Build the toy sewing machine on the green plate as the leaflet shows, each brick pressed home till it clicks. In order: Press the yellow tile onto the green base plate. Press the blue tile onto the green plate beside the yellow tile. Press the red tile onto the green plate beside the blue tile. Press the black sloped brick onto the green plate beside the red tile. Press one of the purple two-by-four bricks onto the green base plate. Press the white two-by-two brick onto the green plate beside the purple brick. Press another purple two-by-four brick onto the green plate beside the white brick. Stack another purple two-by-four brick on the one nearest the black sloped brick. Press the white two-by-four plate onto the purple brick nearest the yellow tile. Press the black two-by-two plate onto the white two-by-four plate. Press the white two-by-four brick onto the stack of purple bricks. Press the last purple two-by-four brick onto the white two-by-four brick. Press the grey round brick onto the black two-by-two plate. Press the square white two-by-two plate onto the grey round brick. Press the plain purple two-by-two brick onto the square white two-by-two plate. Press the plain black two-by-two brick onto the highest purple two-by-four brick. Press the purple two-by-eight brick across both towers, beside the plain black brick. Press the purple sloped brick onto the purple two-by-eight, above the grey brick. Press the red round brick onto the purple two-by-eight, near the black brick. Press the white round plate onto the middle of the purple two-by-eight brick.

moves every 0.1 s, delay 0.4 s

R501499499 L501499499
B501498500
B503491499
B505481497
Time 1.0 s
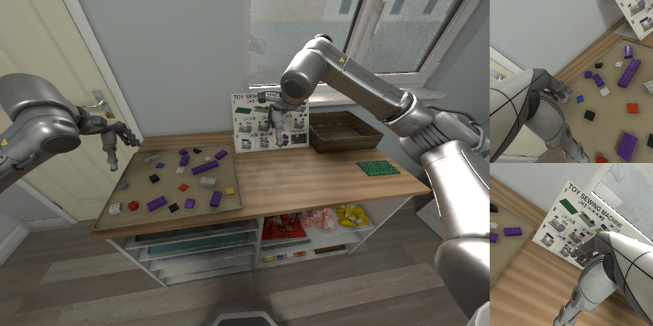C542 R530575375500600500494500600104t509490633i525612635m507613635r489613631e611549324 L410580352500600500506500400103t509510633i525388635m507387635r489387631e358573270 E497541

B508472495
B511463494
B514455493
B515448492
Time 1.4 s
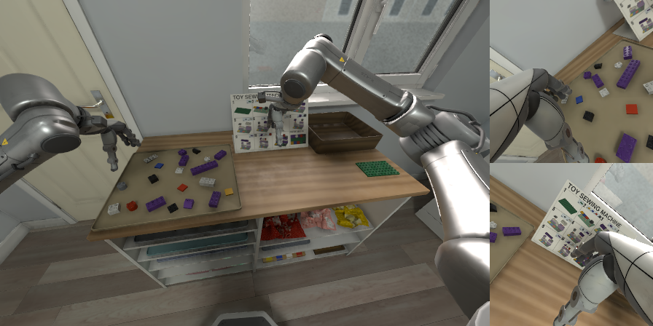C541 R530574376501600500494500600104t509490633i525612635m507613635r489613631e611549324 L411580352501600500506500400103t509510633i525388635m507387635r489387631e358573270 E497541

B517443490
B518438490
B519434489
B520432489
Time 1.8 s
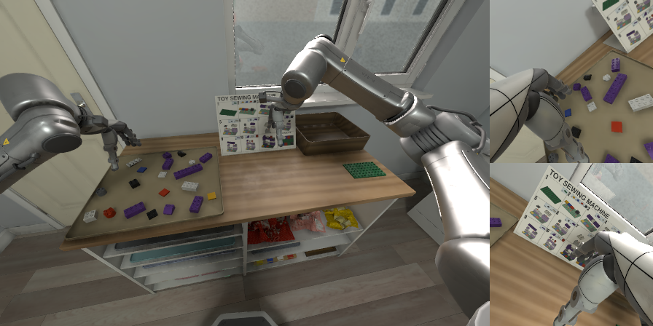C541 R530575376500600500494500600104t509490633i525612635m507613635r489613631e608550323 L411580352500600500506500400103t509510633i525388635m507387635r489387631e356573269 E497541

B520432489
B520432489
B519434489
B518437490
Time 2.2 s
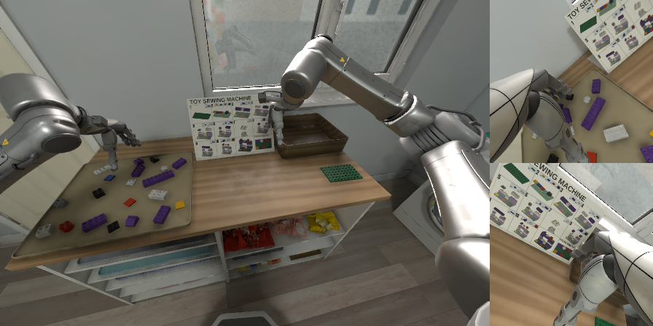C542 R530575376500600500494500600104t509490633i525612635m507613635r489613631e607549323 L410580352500600500506500400103t509510633i525388635m507387635r489387631e355573268 E497541

B517442491
B515448491
B513455492
B511463494
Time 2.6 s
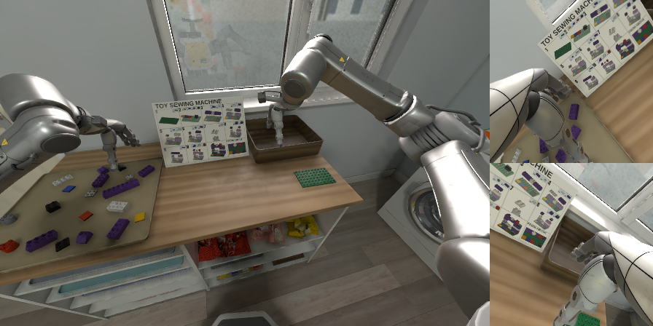C542 R530575375500600500494500600104t509490633i525612635m507613635r489613631e607549323 L410580352500600500506500400103t509510633i525388635m507387635r489387631e354573268 E497541

B509471496
B506480497
B503490498
hold
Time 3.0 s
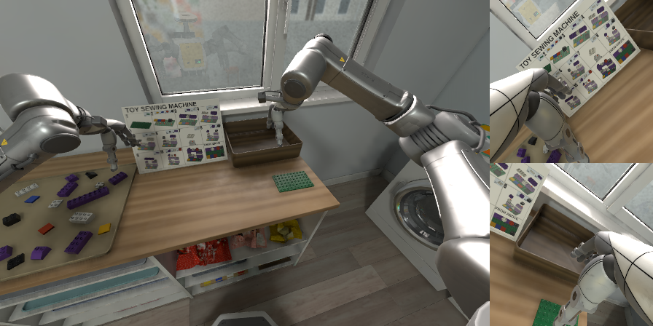C542 R529575375500600500494500600104t509490633i525612635m507613635r489613631e608549323 L410579352500600500506500400103t509510633i525388635m507387635r489387631e355573269 E497541

hold
hold
hold
hold
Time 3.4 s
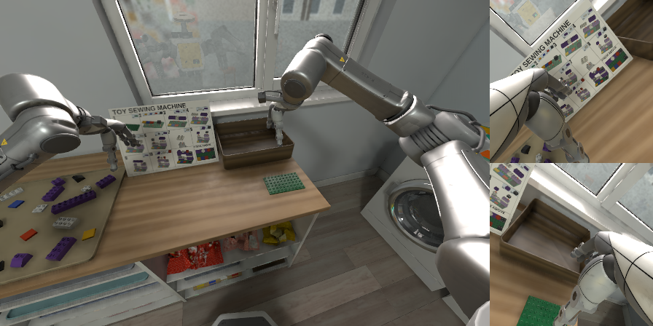C542 R529575375500600500494500600104t509490633i525612635m507613635r489613631e609549323 L410579352500600500506500400103t509510633i525388635m507387635r489387631e357573270 E497541

hold
hold
hold
E503501
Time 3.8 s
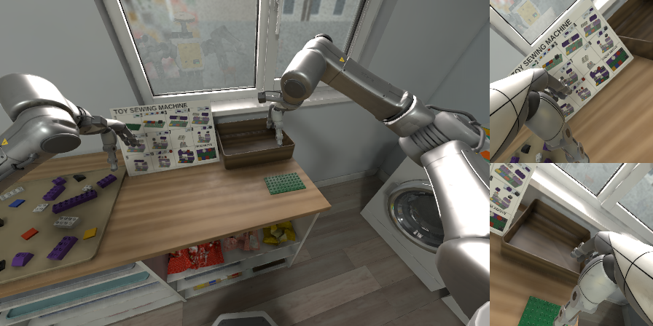C541 R530575375500600500494500600104t509490633i525612635m507613635r489613631e611549324 L410580352500600500506500400103t509510633i525388635m507387635r489387631e358573270 E497541

E521506
E551513
E580521
E595525
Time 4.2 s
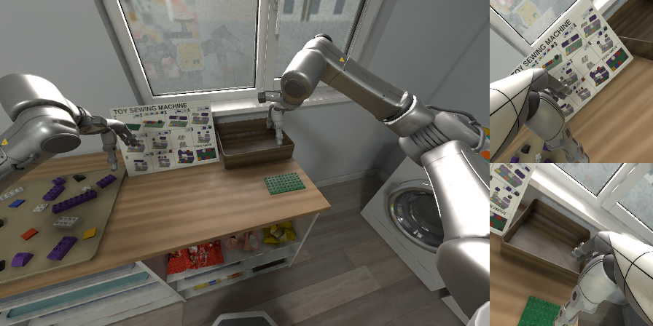C542 R530575375500600500494500600104t509490633i525612635m507613635r489613631e611549324 L410580352500600500506500400103t509510633i525388635m507387635r489387631e358573270 E497541

E588523
E560516
hold
hold
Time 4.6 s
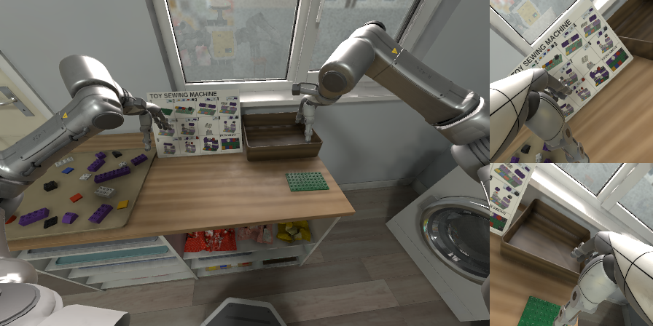C545 R560573367500600500516500599104t509490633i525612635m507613635r489613631e628548300 L438578370500600500484500401103t509510633i525388635m507387635r489387631e370571301 E509544

hold
hold
hold
hold
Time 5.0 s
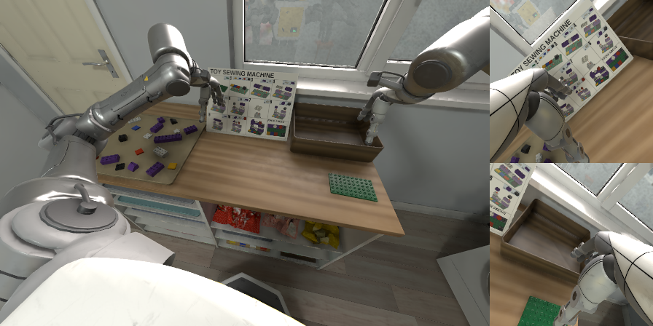C549 R593572349500600500540500592104t509490633i525612635m507613635r489613631e642547267 L476577383500600500460500408103t509510633i525388635m507387635r489387631e393570333 E524548

hold
Li499500500m500505500r500501500
Li496500500m499530495r499519501
Li494500500m499557473r499551488
Li493500500m500555455r500566456
Lm501532453r501547447
Lm501510476r502518459
Lm501503492r501502483
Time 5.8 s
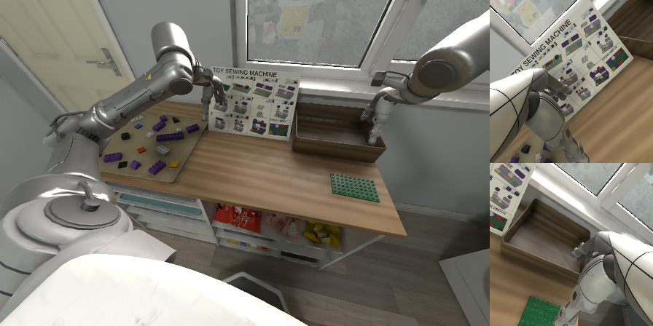C549 R594572349500600500541500591104t509490633i525612635m507613635r489613631e642547266 L477577383500600500459500409101t509510633i523387635m506398635r488392632e393570334 E524548

Lm500500496r501501493
Lr500499495
hold
Lm500500499
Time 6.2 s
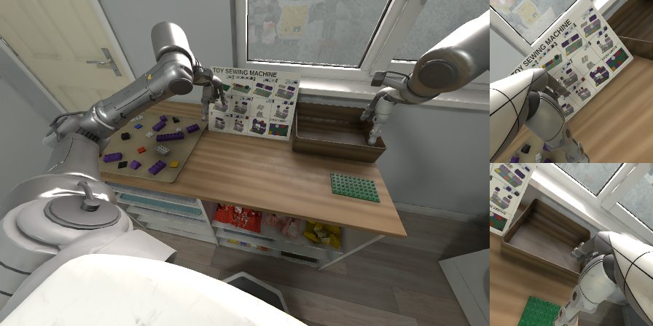C549 R594572349500600500541500591104t509490633i525612635m507613635r489613631e642547266 L477577383500600500459500409073t509510633i517388634m507453585r489457580e393570334 E524548

hold
hold
hold
hold
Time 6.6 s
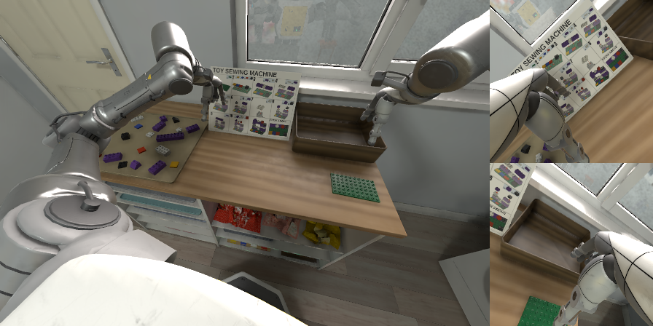C549 R594572349500600500541500591104t509490633i525612635m507613635r489613631e642547266 L477577383500600500459500409073t509510633i517388634m507453581r489457572e393570334 E524548

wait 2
R507499492500501500500 L498501498500503500500t501495501i500508502
R516499485 L495502497500507500500t501492501i499511502
R527499474500503500500 L493504496500512500500t502490501i500513501
R535499466500504500500 L492505495500516500500t502490500i500511500
R539499459500504500500 L491506495500518500500t502491500i500509497
R539499457500504500500 L490507495500519500500t502491496i500509493
R538499456500505500500 L489507495500519500500t502491493i500509490
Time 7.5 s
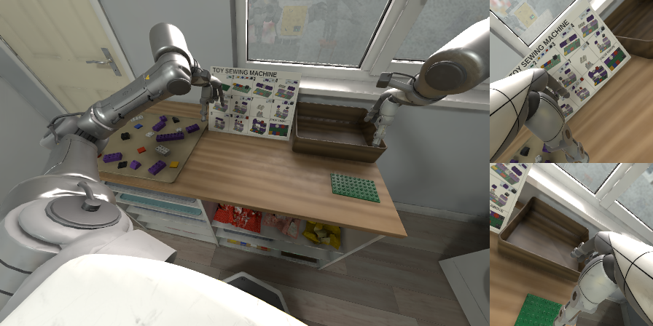C549 R597572346500600500542500591104t509490633i525612635m507613635r489613631e644547262 L476578382500600500455500411065t509505634i516395636m507453580r489457572e392570332 E524548

R537499455500505500500e512495444 L489507496500519500500t502490491i500509491
R537499454499505500500e509492440 L490507496500519500500t503490491i500504495
R536500454499505500500e504488440 L490507496500519500500t501496495i500504498
R535499454499505500500 L490507495500519500500t500498497i500503499
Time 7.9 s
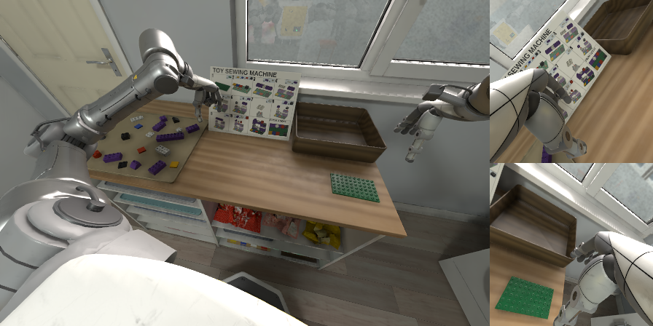C549 R612572331500600500547500588104t509490633i525612635m507613635r489613631e653545242 L472581381500600500434500425045t511493634i516409633m507453580r489457572e386572327 E524548

R534499453500505500500 L489507495500519500500
R533499452500504500500 L489506496500519500500t500498500
R531500452500504500500 L489507496500519500500t500497500
R528499456499504500500 L489507496500519500500t500499501i500502500
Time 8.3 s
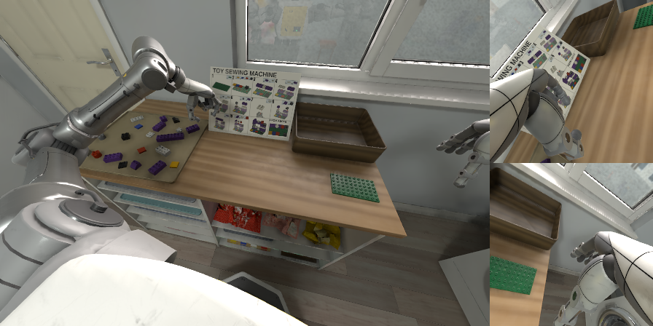C549 R628572312500600500553500585104t509490633i525612635m507613635r489613631e657541216 L468584380500600500416500446029t514481623i516418624m507453580r489457572e382573322 E524548

R525498462499504500500 L489508496500520500500t500494500i501507499m500500498r500500498
R520498469500504500500 L489508496500520500500t500499500i500499500m500501500r500500499e505505504
R516499475 L489507496499519501500t500497499i500502499m500500499e506506505
R512499482500502500500 L489507496500519501500t500501500i500496501m500500501r500500501e506504505
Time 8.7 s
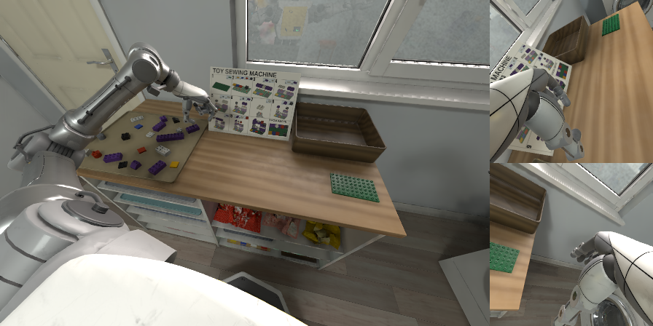C549 R642572293500600501558499581104t509490633i525612635m507613635r489613631e650526187 L464587379500600500404500472027t515480622i517420623m507453580r489457572e381574321 E524548

R508499488 L490507496500519500500t500501500
R504500493 L490507496500519500500i500497501
L490507496500519501500
L489507496500519501500e504496506
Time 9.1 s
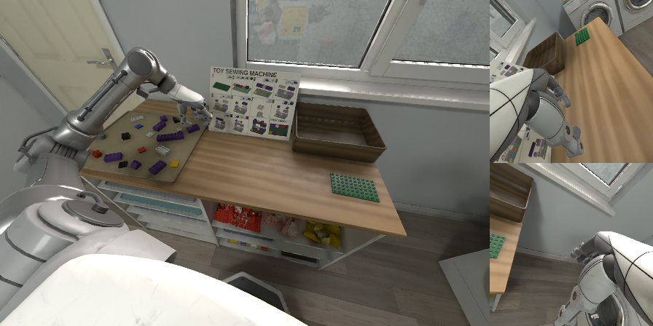C549 R651572279500600500562500579104t509490633i525612635m507613635r489613631e636505173 L459591377500600500400500500023t515477622i517422623m507453580r489457571e382576321 E524548

L489506496499519500500e500488505
L489506495500519500500e499484505
L490507495500519500500e498480505
L490507495500519500500e498477505
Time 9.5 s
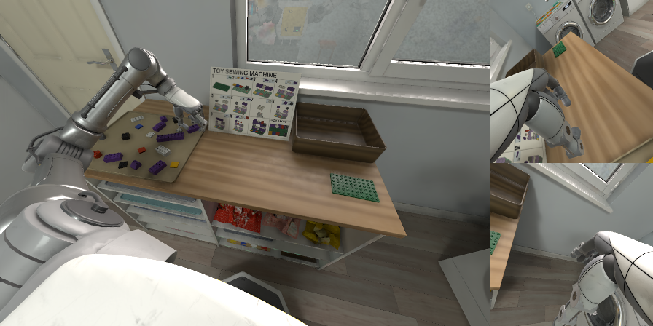C549 R653572276500600500563500578104t509490633i525612635m507613635r489613631e632502171 L455594376500600501404500528025t515478622i517420624m507453580r489457571e384578323 E524548

L489506496500519501500e499477505
L489506496500519500500e501478506
L489507496500519500500e502481506
L489507495500519500500e502480506
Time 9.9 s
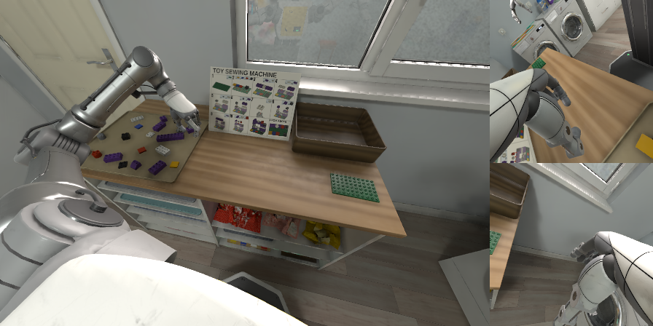C549 R653572276500600500563500578104t509490633i525612635m507613635r489613631e632502171 L451597374501600500416500554025t515478622i517420624m507453580r489457571e383572324 E524548

L489506495500519500500e503481506
L490506495500519500500e504483506
L490507496500519500500e505486506
Re503503501 L490507496500519500500e505487506
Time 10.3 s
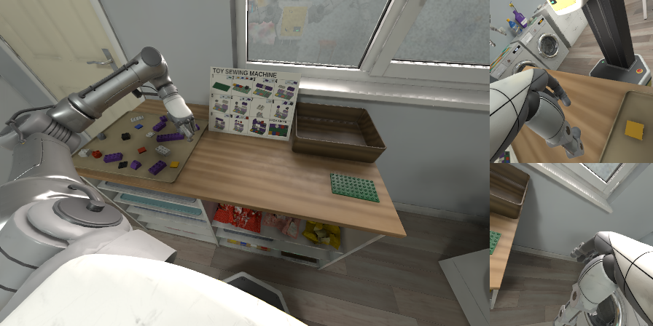C549 R653572276500600500563500578104t509490633i525612635m507613635r489613631e632502171 L446601373500600500434500575025t515478622i517420624m507453580r489457571e382562326 E524548

L489507496500520501500e504486506
L489507495500519501500e504490505
L490506495500518500500e504492504
Re502503501 L491506496500517500500e503492503
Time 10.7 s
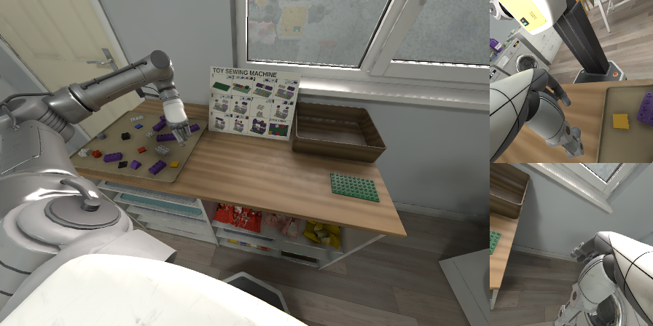C549 R653572276500600500563500578104t509490633i525612635m507613635r489613631e632502171 L442604371501600500457501590025t515478622i517420624m507453580r489457571e383555328 E524548

L492505497501515500500e503493503
L493504497500512500500e503494503
L494503497500510501500e503496503
L495502498500507501500
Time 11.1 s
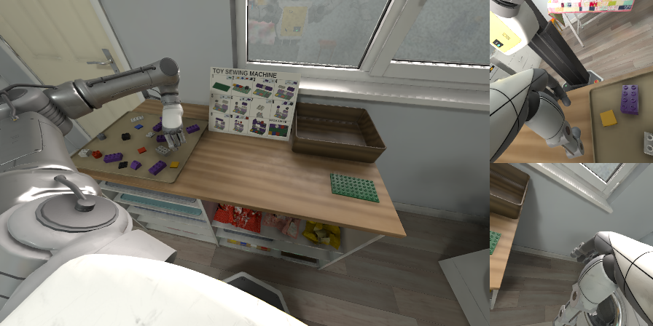C549 R653572276500600500563500578104t509490633i525612635m507613635r489613631e632502171 L437608370500600499484501599025t515478622i517420624m507453580r489457571e384550329 E524548

L497502498500504500500
L498501498
hold
hold
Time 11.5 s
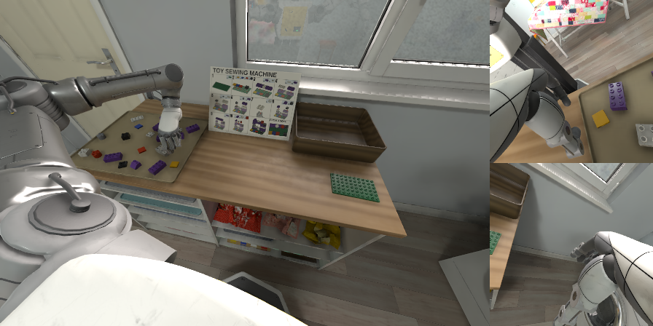C549 R653572276500600500563500578104t509490633i525612635m507613635r489613631e632502171 L435609369500600499503501600025t515478622i517420624m507453580r489457571e385546330 E524548

hold
hold
hold
R499499498 L500498499
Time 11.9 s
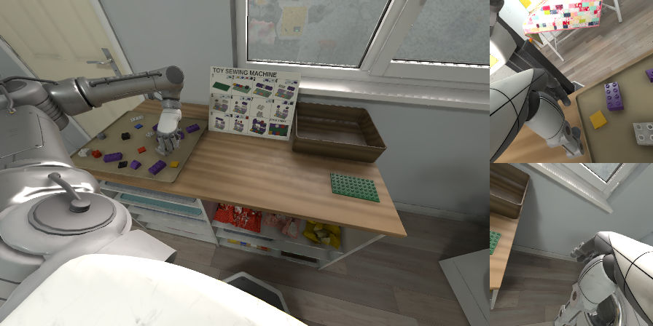C549 R653572276500600500563500578104t509490633i525612635m507613635r489613631e632502171 L434610368500600499507501600025t515478622i517420624m507453580r489457571e385546329 E524548

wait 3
L496507497
L492516496501500500500
L488526494
L487532493
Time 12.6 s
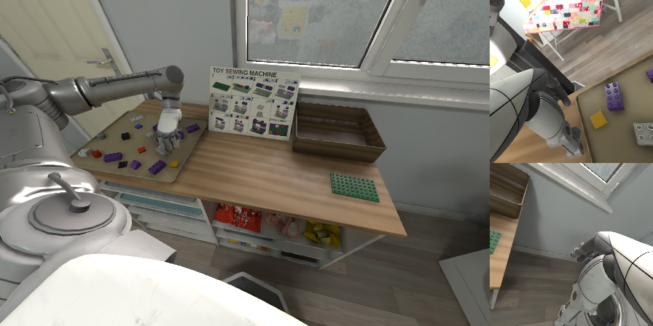C549 R653572276500600500563500578104t509490633i525612635m507613635r489613631e632502171 L434610368500600499507501600025t515478622i517420624m507453580r489457571e385546329 E524548

L489533494
L493530496
L497522498
L499515499
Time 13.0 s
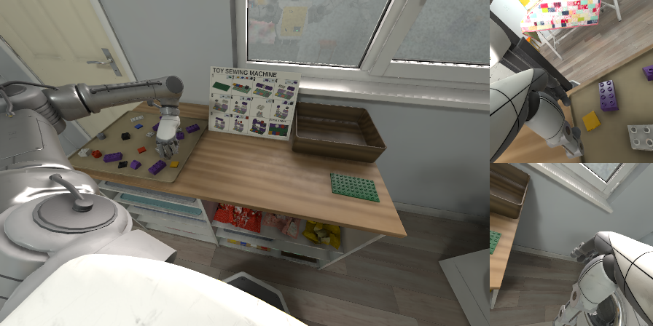C549 R653572276500600500563500578104t509490633i525612635m507613635r489613631e632502171 L430618367500600500507500600025t515478622i517420624m507453580r489457571e383548328 E524548

L500507499
hold
hold
hold
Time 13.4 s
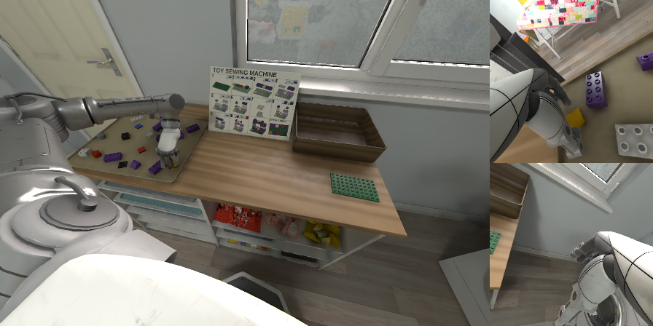C549 R653572276500600500563500578104t509490633i525612635m507613635r489613631e632502171 L428629366500600500507500600025t515478622i517420624m507453580r489457571e383553327 E524548

hold
L500500499
L500501499
L500502499
L499503499
L499503499
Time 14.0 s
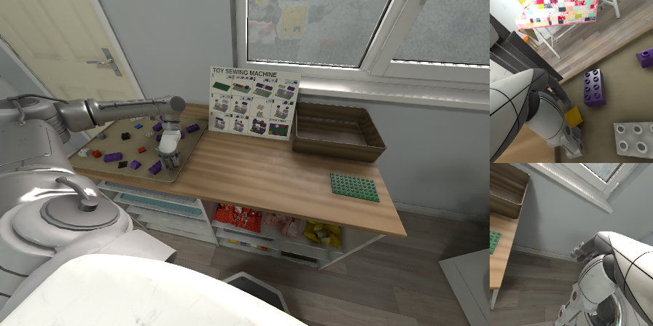C549 R653572276500600500563500578104t509490633i525612635m507613635r489613631e632502171 L428631366500600500507500600025t515478622i517420624m507453580r489457571e383554327 E524548

L500503499
L500499499
Li499500501
hold
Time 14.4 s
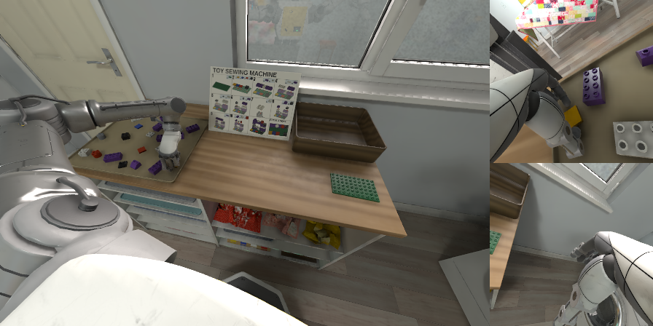C549 R653572276500600500563500578104t509490633i525612635m507613635r489613631e632502171 L428632366500600500507500600025t515478622i517420623m507453580r489457571e383554327 E524548

hold
hold
hold
Lt500497500i500503500
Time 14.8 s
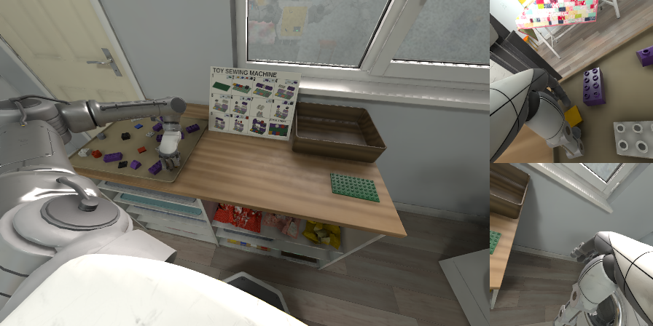C549 R653572276500600500563500578104t509490633i525612635m507613635r489613631e632502171 L428631366500600500507500600025t515478622i517420624m507453580r489457571e383554327 E524548

Lt501495500i501505500
Li501505500
Lt501495500i501505500
Lt501495500i501505500
Lt501495500i500505500
Lt500499500i500501500
Lt500497499i500503499m500500499r500500499
